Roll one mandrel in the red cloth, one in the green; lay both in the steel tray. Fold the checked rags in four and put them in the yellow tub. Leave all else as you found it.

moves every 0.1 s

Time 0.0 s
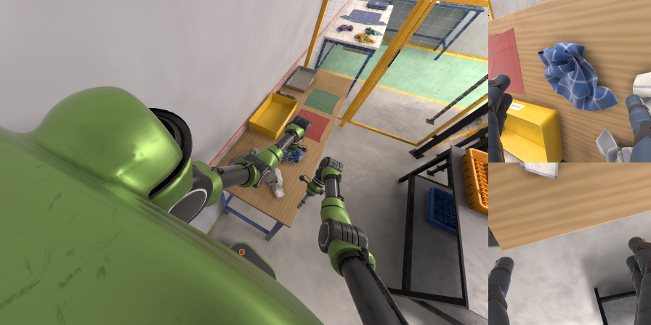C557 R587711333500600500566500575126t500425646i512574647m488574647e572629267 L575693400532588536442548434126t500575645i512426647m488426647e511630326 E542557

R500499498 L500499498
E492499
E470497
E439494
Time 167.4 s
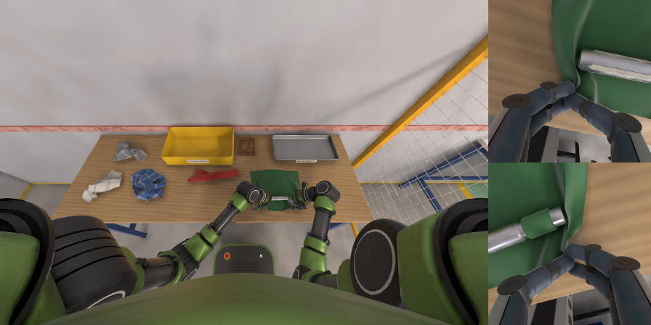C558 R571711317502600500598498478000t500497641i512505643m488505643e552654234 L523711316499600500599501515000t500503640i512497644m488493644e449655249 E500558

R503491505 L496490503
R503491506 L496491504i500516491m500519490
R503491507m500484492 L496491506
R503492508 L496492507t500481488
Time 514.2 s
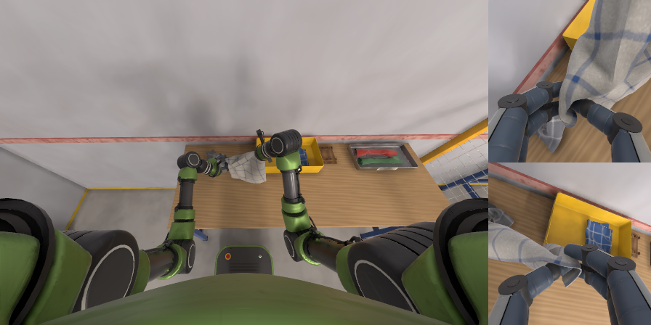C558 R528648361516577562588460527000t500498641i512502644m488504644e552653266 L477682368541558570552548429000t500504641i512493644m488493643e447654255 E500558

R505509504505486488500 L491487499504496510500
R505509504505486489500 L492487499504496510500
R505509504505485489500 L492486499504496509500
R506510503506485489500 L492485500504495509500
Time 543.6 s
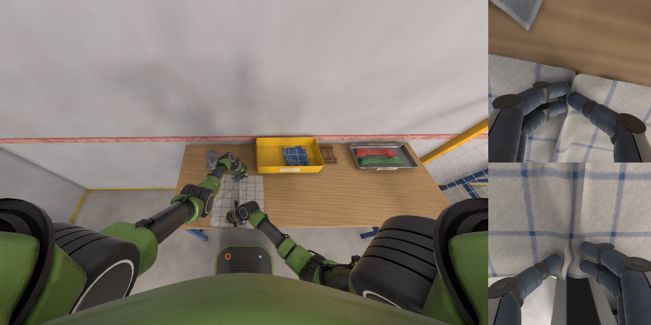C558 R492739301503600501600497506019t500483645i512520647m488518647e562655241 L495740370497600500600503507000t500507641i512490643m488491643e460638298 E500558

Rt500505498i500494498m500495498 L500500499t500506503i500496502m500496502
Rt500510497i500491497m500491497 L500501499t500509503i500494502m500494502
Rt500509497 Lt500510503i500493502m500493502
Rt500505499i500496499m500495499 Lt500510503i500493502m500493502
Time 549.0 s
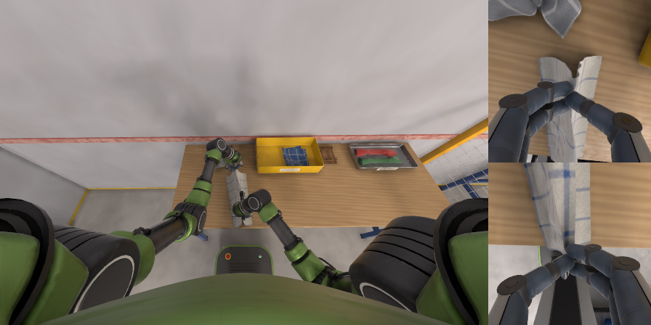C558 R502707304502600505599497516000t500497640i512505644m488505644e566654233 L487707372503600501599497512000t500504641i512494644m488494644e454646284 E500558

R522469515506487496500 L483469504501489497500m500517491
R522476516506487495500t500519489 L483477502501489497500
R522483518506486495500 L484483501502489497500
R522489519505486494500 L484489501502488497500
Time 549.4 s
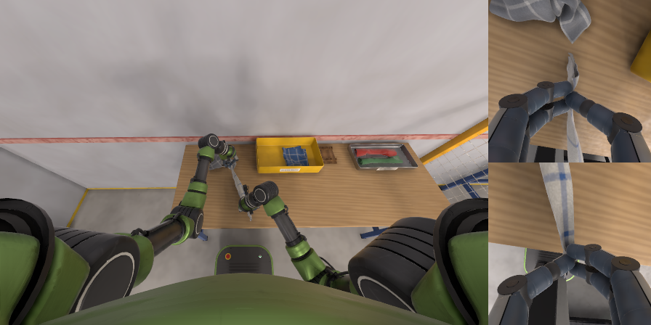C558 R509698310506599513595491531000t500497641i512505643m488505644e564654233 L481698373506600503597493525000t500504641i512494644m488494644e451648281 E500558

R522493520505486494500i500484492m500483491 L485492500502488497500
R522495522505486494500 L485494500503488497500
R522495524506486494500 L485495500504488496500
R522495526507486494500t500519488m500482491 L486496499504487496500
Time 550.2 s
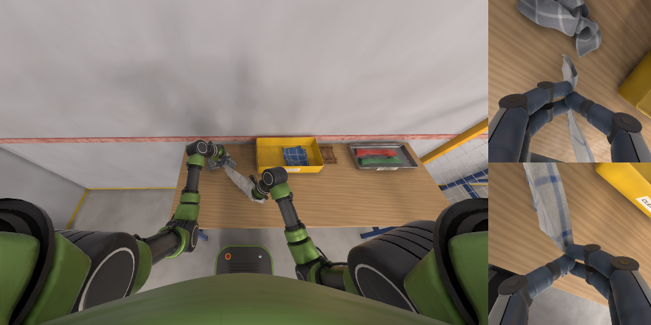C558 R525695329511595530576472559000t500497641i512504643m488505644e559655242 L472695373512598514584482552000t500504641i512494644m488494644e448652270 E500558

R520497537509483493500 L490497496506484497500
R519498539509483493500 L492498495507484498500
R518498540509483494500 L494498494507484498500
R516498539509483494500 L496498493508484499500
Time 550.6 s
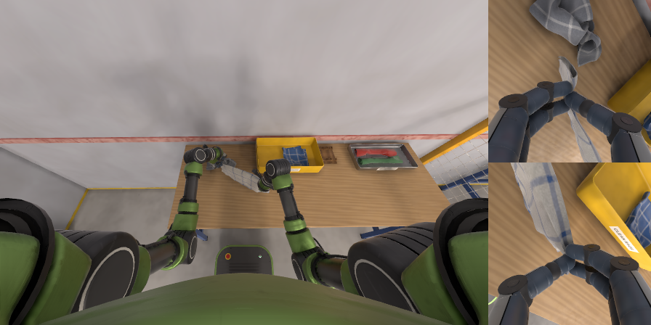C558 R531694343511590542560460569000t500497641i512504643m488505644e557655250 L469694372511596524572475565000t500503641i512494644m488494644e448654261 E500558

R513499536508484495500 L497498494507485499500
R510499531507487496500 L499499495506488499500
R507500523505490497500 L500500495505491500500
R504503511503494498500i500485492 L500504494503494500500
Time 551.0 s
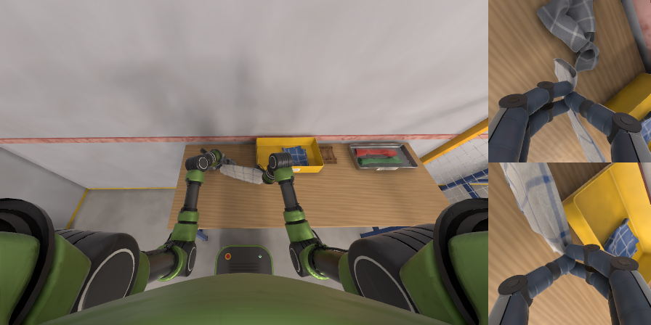C558 R535694355507586551546452575000t500497641i512504643m488505644e555654256 L468694371508594532561470573000t500503641i512494644m488494644e448655254 E500558

R502507499 L499508491m500517491
R499513489500499499500 L498514487
R498519483499500500500 L498519483
R497523479 L498523480
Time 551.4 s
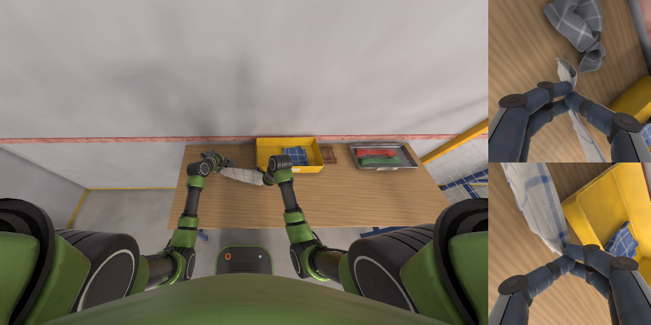C558 R535698353507585552543451575000t500497641i512504643m488505644e556655254 L468698367507594534559469575000t500503641i512494644m488495644e447655249 E500558

R498526477498500500500 L497526477
R498527476 L497527476
R498527475 L497527475
R497527474499500500500 L498527474
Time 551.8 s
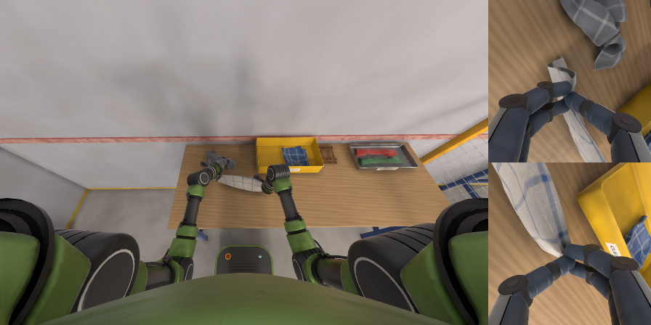C558 R534708346507586550543452576000t500497641i512504643m488505644e557655247 L467707360507594534559469575000t500503641i512494644m488495644e447655242 E500558

R497526474 L498527474
R498526474 L498527473
R498526473 L497526473
R498526473 L498525473
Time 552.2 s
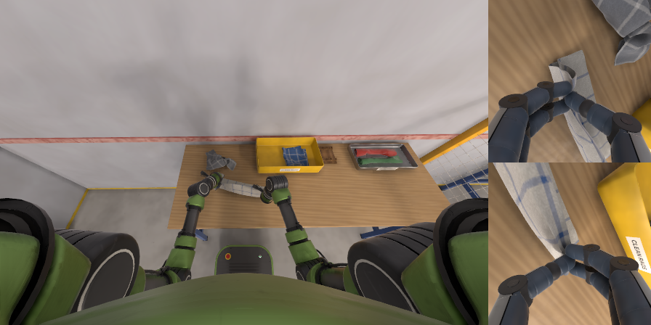C558 R533717337507587549544453577000t500497641i512504643m488505644e559655240 L466717351507594534559469575000t500503641i512494644m488495644e446654234 E500558

R498526472 L498526472
R498525472 L498525472
R498524471 L498524472
R498523471 L498523471
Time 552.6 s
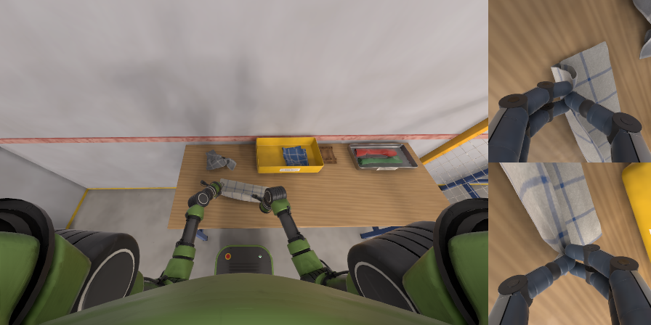C558 R533726328507587549544453577000t500497641i512504643m488505644e562654233 L465726342507594534559469575000t500503641i512494644m488495644e446653227 E500558

R499522470 L498522471
R499519471 L498520471
R499517473 L498517473
R499513478 L499513477
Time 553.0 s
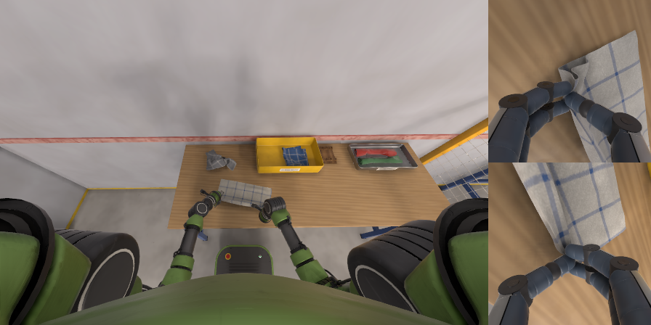C558 R532733318507587549544453576000t500497641i512504643m488505644e565653227 L465733332507594534559469575000t500503641i512494644m488495644e446652221 E500558

R499509483 L499509483
R500505489 L500505489
hold
hold
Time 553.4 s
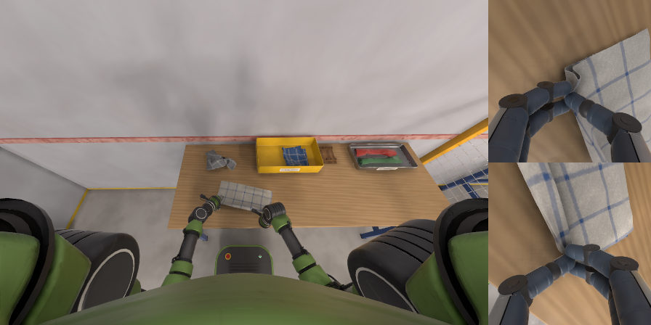C558 R532736314507587549544453577000t500497641i512504643m488505644e567652224 L464735328507594534559469575000t500503641i512494644m488495644e446651219 E500558

hold
hold
hold
L500500500
hold
hold
L500500500
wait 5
R500500499500499500500 L500500496
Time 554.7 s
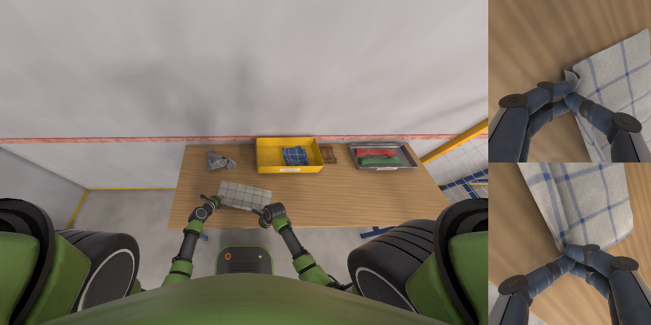C558 R532736314507587549544453577000t500497641i512504643m488505644e567652224 L464736328507594534559469575000t500503641i512494644m488495644e446651219 E500558

R500500497 L499500492500499500500
R501500495500498500500 L499500486500498501500
R502500494500497500500 L500500481500496501500
R503500493501496500500 L500500477500496501500
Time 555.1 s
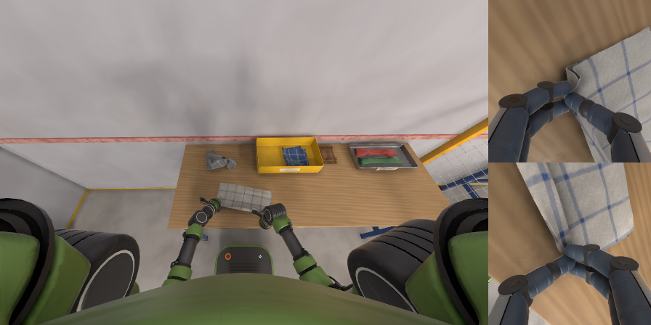C558 R532736312506587549542453578000t500497641i512504643m488505644e567652223 L464736323505594534557469576000t500503641i512494644m488495644e445650215 E500558

R503500492501495501500 L500499475501495501500
R502500491500495501500 L500500473501495501500
R502500492500495500500 L500500473500495501500
R502500492500495500500 L500500475500496501500
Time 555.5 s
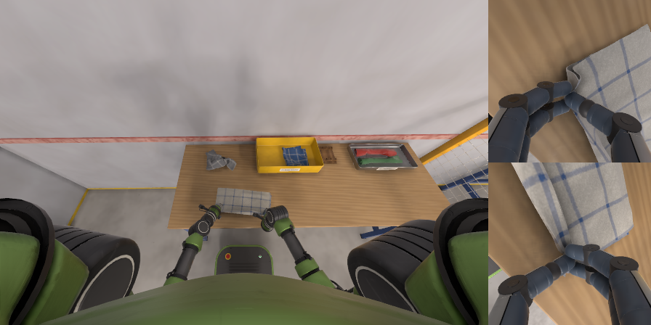C558 R533736310502586550537453580000t500497641i512504643m488505644e568651221 L464736314502594534553470579000t500503641i512494644m488495644e441647208 E500558

R502500493500496500500 L500500477500496501500
R501500494500496500500 L501500481500497501500
R501500495 L501500486t500482489i500516492m500515492
R500500495t500513493i500490495m500487494 L501500490t500488494i500511495m500511495
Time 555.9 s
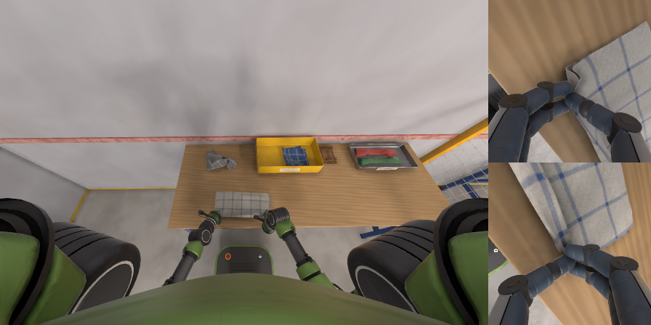C558 R534736308500586550534453581000t500497641i512504643m488505644e568650219 L464736309500594534550470581000t500503641i512494644m488495644e435644204 E500558

R500500495t500499501i500501501m500499500 L500500492500499500500t500491496i500509497m500509497
R500499494t500489504i500509503m500507502 L500500492t500495498i500505498m500505498
R500499494t500486505i500511503m500510502 L500499493t500505502i500497501m500497501
R500499493t500485504i500512502m500511502 L500499493t500513504i500491502m500490502
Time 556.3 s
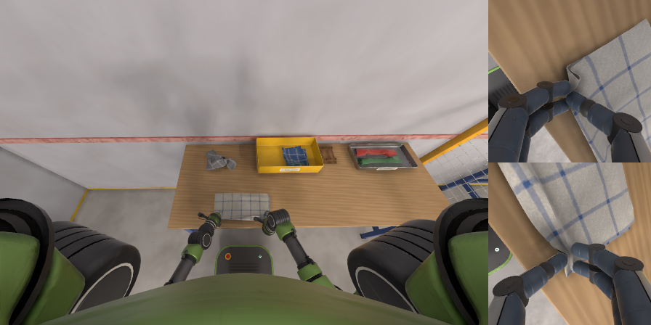C558 R533736306500586550534453581008t500487645i512512646m488512646e569650217 L464736306500594534550470581000t500506642i512492645m488493645e433643203 E500558

R500499493t500493502i500507501m500506501 L500499493t500512504
R500499493t500495500i500506500m500506500 L500499493t500513502i500489501m500488501
R500499493 L500499494t500505501i500495501m500495501
R500499493t500495500i500505500m500505500 L500499493t500507500i500493500m500493500
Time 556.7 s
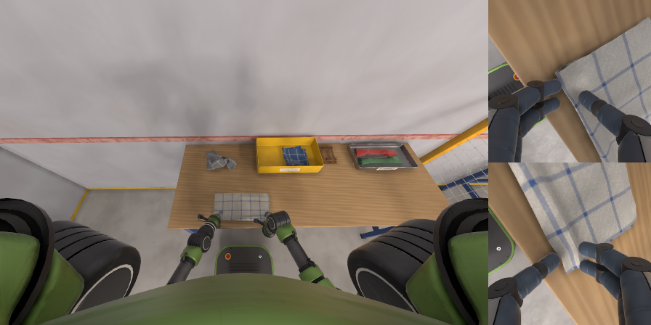C558 R534735304500586550534453581022t500480646i512519647m488519646e571649216 L464735303500594534550470581020t500519646i512482647m488482647e432642201 E500558

R500500493 L501499493t500504500m500496500
R500500493t500494500i500505500m500505500 L501499493t500506500i500493500m500493500
R500499493t500496500m500504500 L500499494m500495500
Lt500503500
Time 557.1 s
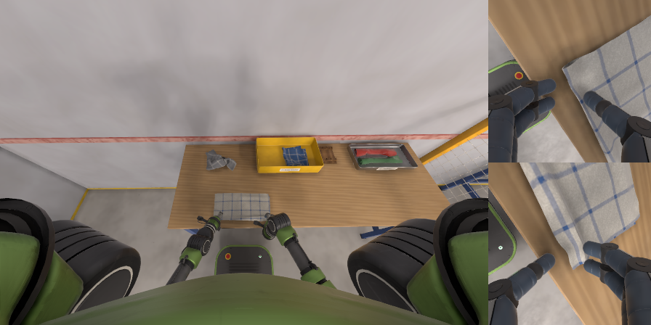C558 R533735301500586550534453581032t500474646i512524647m488524647e572648214 L464735301501594534550470581033t500525646i512476647m488476647e430641200 E500558

L500500498m500499500
L501500499
hold
hold
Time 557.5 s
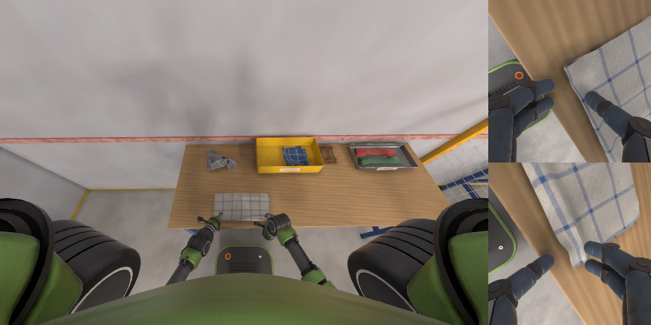C558 R533735301500586550534453581034t500474646i512525647m488525647e572648214 L464735301501594534550470581034t500526646i512475647m488475647e429641200 E500558

hold
hold
hold
R500495500500502501500 L499495499499501501500
R500488499499505502500t500499500i500501500m500501500 L499488499498503501500t500501500m500499500e508497492
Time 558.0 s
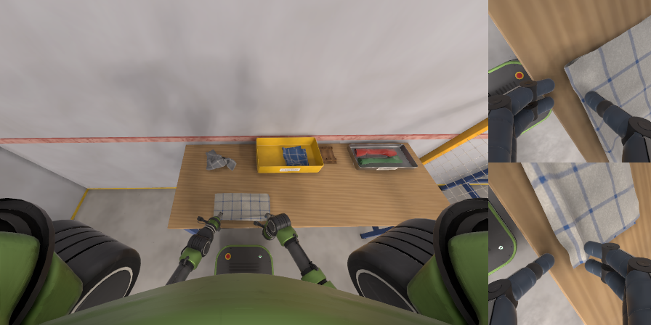C558 R533735301500586550534453581034t500474646i512525647m488525647e572648214 L464735301500594534550470581034t500526646i512475647m488475647e429641200 E500558

R500480499498509503500 L500479499497507501500
R500475498498512503500 L501474499497509500500i500499500
R500477499497515504500i500501500m500501500 L502476500497512501500
R500482499497517505500 L502482501496513501500
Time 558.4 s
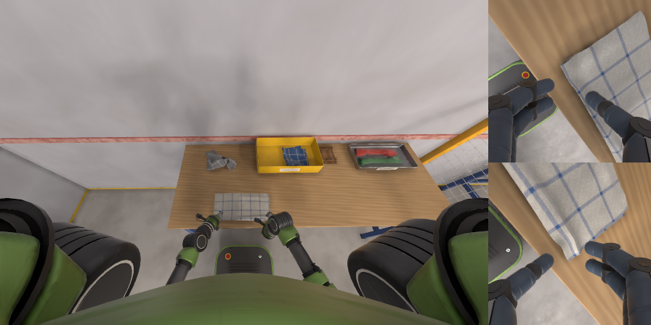C558 R534727301504588548546456577035t500473646i512526647m488526647e573647212 L464727300502595530558474577036t500527646i512474647m488474647e435639196 E500558

R499489501497518505500 L502488504496513502500
R497493501497518505500t500499500i500501500m500501500 L503492506495513502500t500501500i500499500m500499500
R496495502497518505500 L504495509495513502500
R495496502497518505500 L505497511495513502500
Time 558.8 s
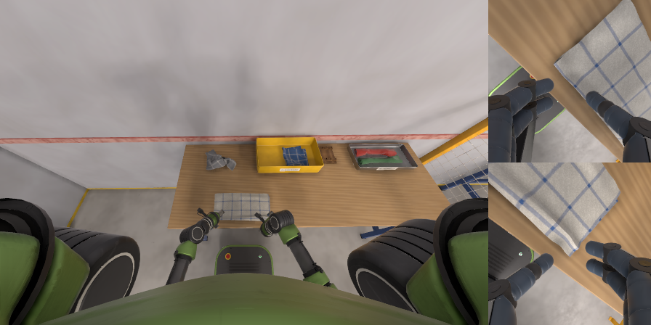C558 R533724301508590543565462566037t500472646i512526647m488526647e573647212 L465724302504597525570480568037t500528646i512474647m488474647e441641197 E500558

R494497502497518505500 L506497513495513502500
R493498503497518505500 L508497515495513502500
R492498503497518506500 L509497516495513502500
R491498503497518506500 L510498518495513502500
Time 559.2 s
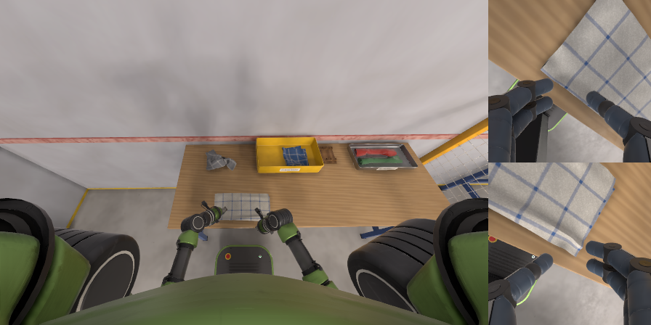C558 R531723301511592538580469552037t500472646i512527647m488527647e573647213 L468723306505598519580485558038t500528646i512473647m488473647e443645204 E500558

R491498502497518505500 L510498519495513501500
R490498503497518505500t500499500i500501500m500501500 L511498520495513501500t500501500i500499500m500499500
R490498503497518505500 L511498520495513502500
R489499503497518506500 L512499520495513502500
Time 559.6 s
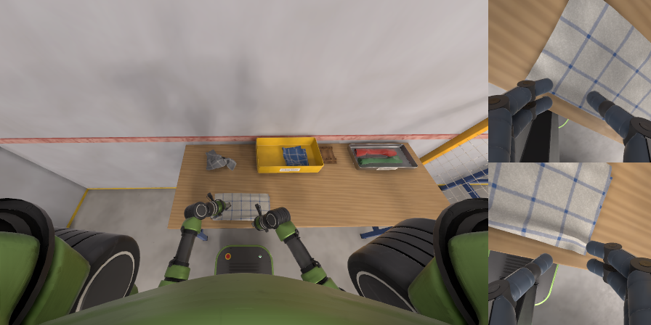C558 R527723302513594531591476534038t500472646i512527647m488527647e573648215 L471723313505599512589490545039t500528646i512473647m488473647e444650215 E500558

R489499503497518506500 L512499520495513502500
R488499503497518505500 L512499519495513502500
R488499503497518505500 L512499519496513502500
R488499504497518505500 L512500518495513502500
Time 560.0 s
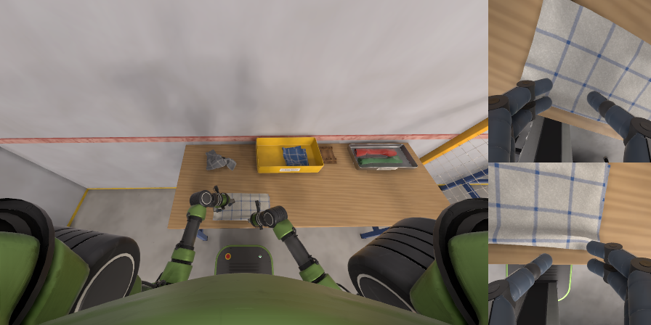C558 R523723303514596525597483514039t500471646i512527647m488527647e573649217 L476723320504600506595495531039t500529646i512473647m488473647e444653227 E500558

R487500504497518506500 L514502518495513502500
R486502505497518505500 L515503519495513502500
R485504505497518505500 L516504520495513502500
R483505506498518505500 L516505520495513502500
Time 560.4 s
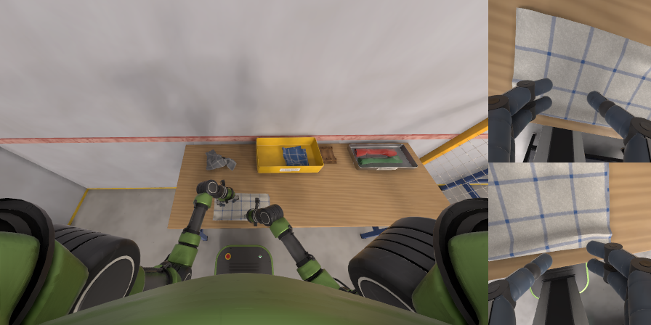C558 R519723305513597519599488495039t500471646i512527647m488527647e573650221 L480724325502600500598498518039t500529646i512472647m488473647e446655240 E500558

R481507506498518506500 L517506521496513502500
R480508506497518506500 L517507521496512501500
R481508506497517505500 L517507520496512501500
R482507506498515504500 L516506518496511501500
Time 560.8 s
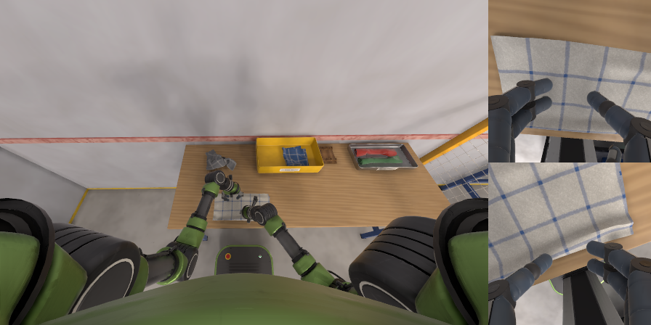C558 R512726307509599512596494472039t500471646i512527647m488527647e572652226 L486726333499600494600501501039t500529646i512472647m488473647e449655254 E500558

R485507504498512504500 L514505514497509501500
R488505503499509503500 L510504510498507501500
R493503500499506502500 L506502505
hold
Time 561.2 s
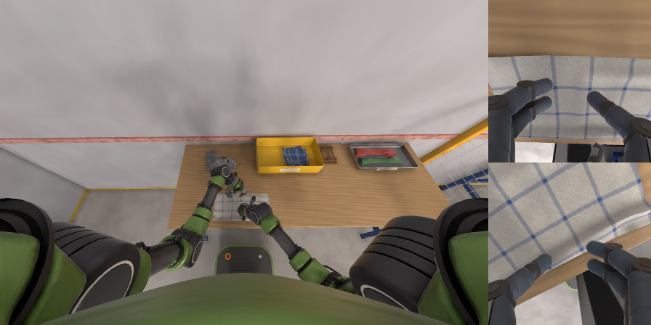C558 R508728308507599509592497460039t500471646i512527647m488527647e570652229 L490728337497600491600502491039t500529646i512472647m488473647e452653263 E500558

hold
hold
hold
hold
R498500500 L502501499
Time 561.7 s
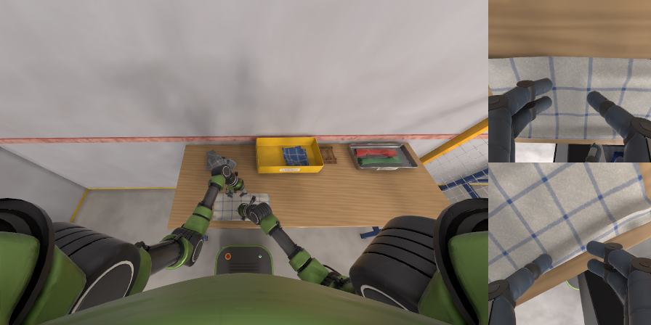C558 R507728308507599509591497459039t500471646i512527647m488527647e570652229 L490728338497600491600502491039t500529646i512472647m488473647e452653263 E500558

R495501501 L505502499
R491503501 L509503497499499500500
R488505501 L511504496
R486506501 L513506496499498500500
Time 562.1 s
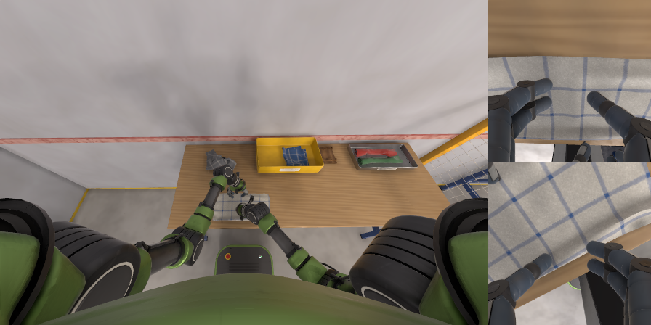C558 R505729309507599509591497459039t500471646i512527647m488527647e569653231 L493729337497599490600502492039t500529646i512472647m488473647e453653264 E500558

R486508502499500500500 L513508496
R487509502 L512510496499498500500
R490511501 L510511497
R492511501 L508511497
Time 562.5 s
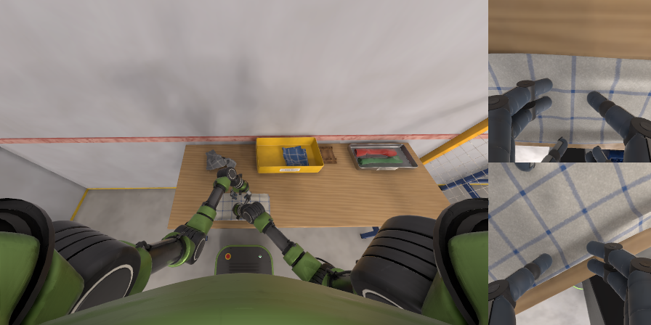C558 R500733310507599508591497459039t500471646i512527647m488527647e567654235 L497733336497599489600502494039t500529646i512472647m488473647e454653265 E500558

R495512500500500501500 L506512497500499500500
R497513500 L504512497
R498513500 L502513497
R498511499 L501511498
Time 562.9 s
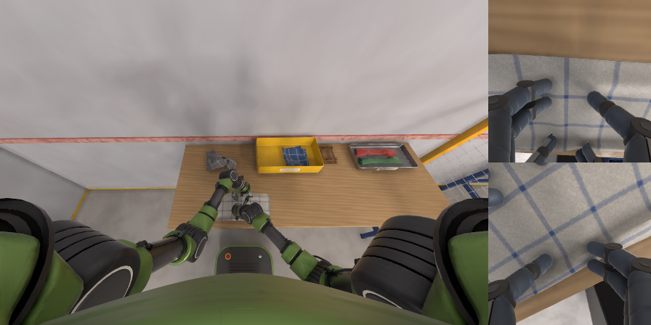C558 R499737310507599508591497459039t500471646i512527647m488527647e566654237 L499737335497599488600503495039t500529646i512472647m488473647e455652266 E500558

R499508499 L501508498
R499505499 L500504499
Rt500498500 Lt500501500
hold
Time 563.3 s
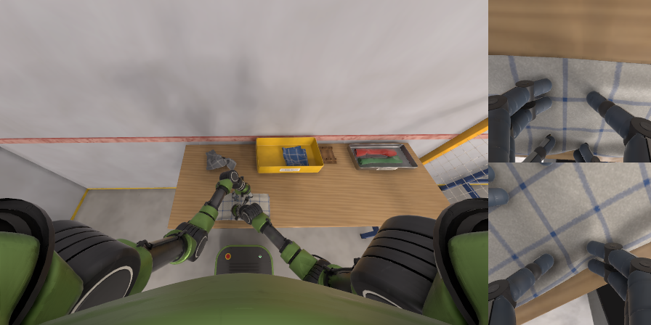C558 R498739311506599508591498459038t500473645i512528647m488528647e565654238 L499739336497599489600503495039t500528645i512472646m488473647e455652268 E500558

hold
Rt500497501i500501500
Rt500501500i500498499m500498500 Lt500499500i500501500m500502499
Rt500506499i500494499m500495499 Lt500493499i500505500m500506499
Rt500510497i500491498m500491498 Lt500488497i500509499m500509498
Rt500511497i500491498m500491498 Lt500487496i500510498m500510498
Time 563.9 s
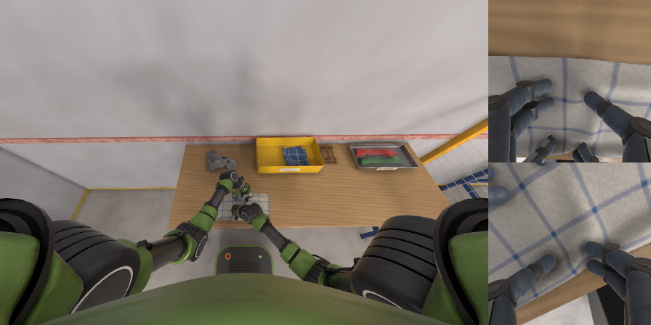C558 R498739311506600508591498459030t500477644i512523646m488525645e565654238 L499739336497599489600503495030t500523644i512474646m488477646e455652267 E500558

Rt500513496i500490497m500489498 L500503499t500487496i500513498m500511498
Rt500507499i500494499m500493500 Lt500494499i500508499m500506499
Rt500501501i500498501m500497501 Lt500500501i500503501m500502500
Lt500503503
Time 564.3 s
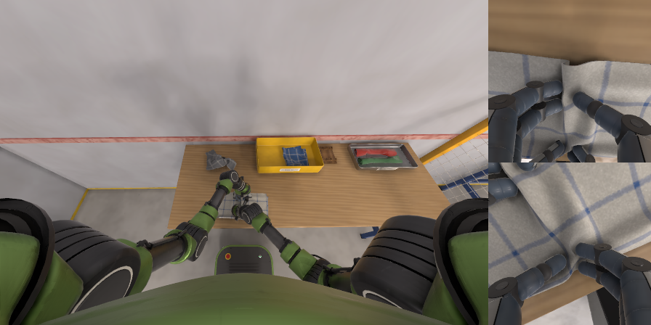C558 R499739310506600508591497459011t500487641i512515644m488516644e565654238 L499739336497599489600503495010t500512641i512484644m488486644e455652267 E500558

Rt500497502i500501501 Lt500503502i500499502m500499501
Rt500495502i500503501m500503502 Lt500505502i500497502m500496502
Rt500492502i500506501m500505502 Lt500508502i500495502m500493502
Rt500491502i500507501m500506502 Lt500509502i500494502m500493501
Rt500491502i500505501m500507502 Lt500508502i500493503m500495501
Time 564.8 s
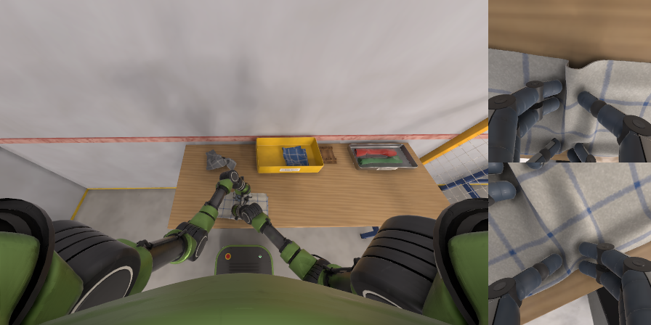C558 R498739311506600508591498459020t500482644i512520646m488518645e565654238 L499739336497599489600502495020t500518644i512483644m488480646e455652268 E500558

Rt500492503 Lt500508502i500492503
Rt500498501i500499500m500502501 L499503498t500504501i500495502m500500501
Rt500505499i500495499m500497500 Lt500498500i500499501m500503499
Rt500510497i500491497m500492498 Lt500493498i500503500m500506498
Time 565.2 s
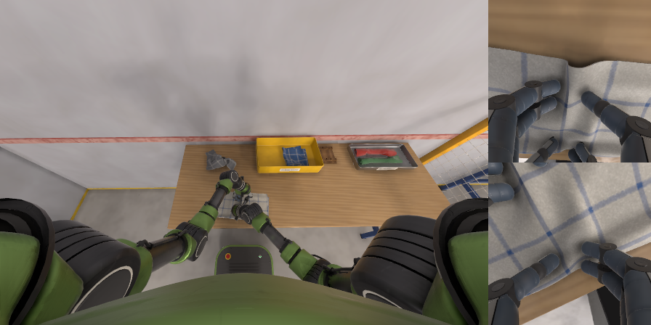C558 R498739311506600508591498459023t500480644i512521646m488520645e565654238 L499739336497599489600502495025t500522645i512481645m488479647e455652268 E500558

Rt500511496i500491497m500492498 Lt500490497i500505499m500508497
R501503499t500513495i500489497m500489497 Lt500486495i500509497m500511496
Rt500508498m500493499 Lt500487496i500510498m500510497
Rt500506499i500493499m500493499 Lt500488495i500511497m500511497
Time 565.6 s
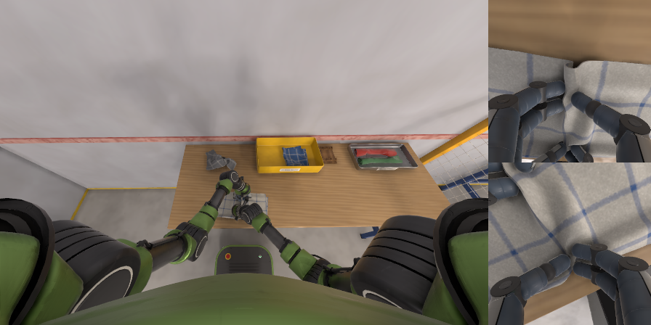C558 R499739310506600508591497459000t500493640i512510643m488509643e565654238 L499739336497599489600503495003t500508641i512488643m488489643e455652267 E500558

Rt500502500i500497500m500497500 Lt500492497i500508499m500507498
Rt500501501 Lt500493498m500507499
Rt500499501i500500501m500500501 Lt500495499i500505500m500505499
Rt500502500i500498500m500498500 Lt500491497i500508498m500508498
Rt500502500m500498501
Rt500507497i500494498m500494499 Lt500487494i500512496m500512496
Rt500508496i500493497m500493498
